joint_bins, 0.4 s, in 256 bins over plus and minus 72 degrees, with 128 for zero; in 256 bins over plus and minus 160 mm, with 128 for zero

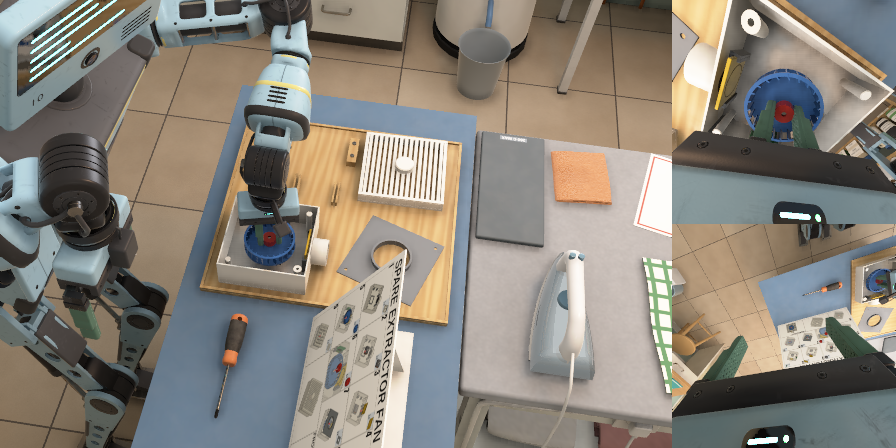R joints 27 137 29 91 142 -111 23, 329 -375 529, 0 0 -100, 0 100 0, 110. L joints 122 23 -113 114 -91 69 18, 404 74 63, 0 0 -100, -95 -32 0, 24. Torso joints 434. Base. Camera 686 -894 1434, -9 60 -80, 98 21 4

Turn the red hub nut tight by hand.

128 128 128 128 128 128 128 255 127 128 128 128 128 128 41 33 129 128 128 128
